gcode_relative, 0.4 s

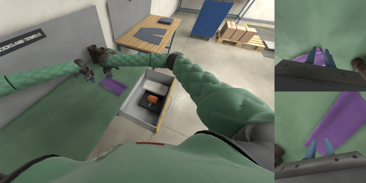R 794 158 277, 15 5 -99, -98 -14 -16, 28. L 780 319 276, 18 -6 -98, 97 17 17, 28. Base. Head -8 54. Camera 138 -5 917, 57 -8 -81, -14 -99 0

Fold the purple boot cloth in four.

T1 G91 G1 X58.0 Y46.0 Z-9.6 A0.5 B8.7 C27.4 S28.5
T2 G91 G1 X14.0 Y-15.0 Z-7.1 A-2.9 B7.9 C25.8 S28.1
